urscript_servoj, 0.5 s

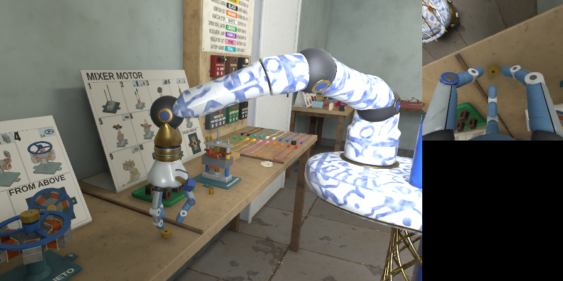R joints -71 70 -47 58 47 68 -8, 453 471 55, 1 0 -100, 80 60 1, 39, tips 0 -27 147, 24 13 147, -24 14 147. Torso joints 554. Base. Camera 53 994 412, 47 -85 -25, -87 -49 3
servoj([-1.2350, 1.2273, -0.8182, 1.0191, 0.8275, 1.1831, -0.1444])
rq_move(185)
set_thumb([0.000, -0.027, 0.147])
set_index([0.024, 0.013, 0.147])
set_middle([-0.024, 0.014, 0.147])
set_torso([0.554])
set_base([0.000, 0.000, 0.0000])

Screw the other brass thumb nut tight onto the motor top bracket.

servoj([-1.2056, 1.2885, -0.7900, 0.9821, 0.8372, 1.1441, -0.1349])
set_index([0.024, 0.014, 0.147])
set_base([0.000, 0.000, -0.0002])
